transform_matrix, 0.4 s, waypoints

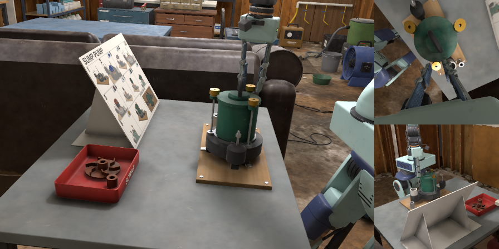R 290 -228 197, 1 0 -100, 89 -46 1, 34. Base. Camera 572 711 481, -10 -91 -40, -99 9 5
matrix: 0.462 0.887 0.012 0.290 0.887 -0.462 -0.003 -0.228 0.003 0.012 -1.000 0.197; gripper: 0.034
base: 0.000 0.000 0.000

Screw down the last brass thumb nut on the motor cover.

matrix: -0.340 0.940 0.008 0.289 0.940 0.340 -0.002 -0.228 -0.004 0.007 -1.000 0.197; gripper: 0.014
